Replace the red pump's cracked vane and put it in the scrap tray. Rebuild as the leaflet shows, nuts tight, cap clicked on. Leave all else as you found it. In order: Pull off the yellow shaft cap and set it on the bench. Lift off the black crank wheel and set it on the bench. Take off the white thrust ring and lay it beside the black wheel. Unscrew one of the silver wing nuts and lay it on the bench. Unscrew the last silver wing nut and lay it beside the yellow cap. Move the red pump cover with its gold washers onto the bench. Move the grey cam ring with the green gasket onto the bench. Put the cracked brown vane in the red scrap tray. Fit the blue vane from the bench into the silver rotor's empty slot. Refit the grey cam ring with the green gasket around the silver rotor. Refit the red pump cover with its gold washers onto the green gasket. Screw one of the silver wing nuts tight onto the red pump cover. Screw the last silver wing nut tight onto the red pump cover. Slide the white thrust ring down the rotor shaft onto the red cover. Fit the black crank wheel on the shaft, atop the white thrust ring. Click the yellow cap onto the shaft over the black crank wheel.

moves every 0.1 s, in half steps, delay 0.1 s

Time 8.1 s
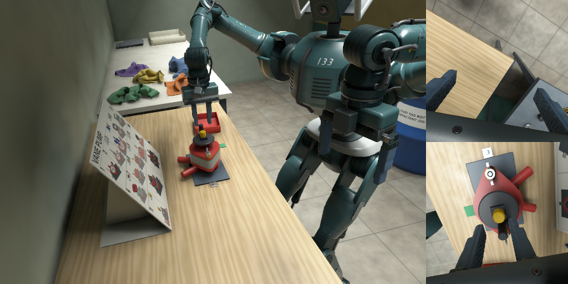C529 R483614479500600500403500477033e492538551 L558587370499600500550500414110e631537387

hold
R496504498499500498500
R495510496
R495524496
R499536498e487522495
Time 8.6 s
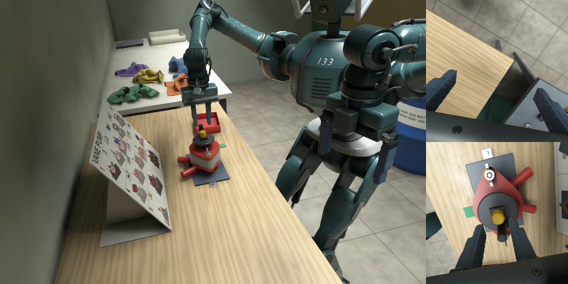C529 R483615479500600500403500477033e491539550 L558587370499600500550500414110e631537387

R500538500e482530498
R500532500e486526500
R500520500
R502510499
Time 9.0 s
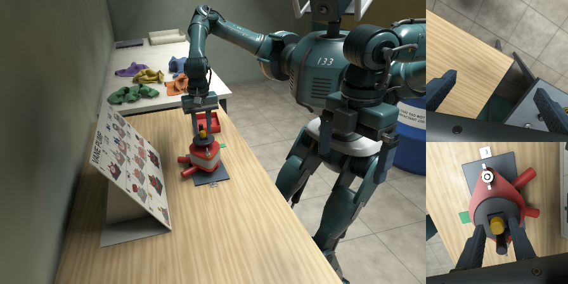C529 R482623478500600500403500477033e488544550 L558587370499600500550500414110e631538387

hold
hold
R500500500500500500476
hold
